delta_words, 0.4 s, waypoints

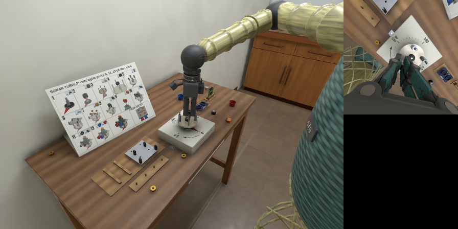R 75 485 683, 0 100 0, 14 0 99, 8. Base. Camera 648, 0 59 81, 100 0 0

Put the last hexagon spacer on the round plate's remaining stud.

R left 1 down 3 away 1 tipaway 0 close 8 B500500500
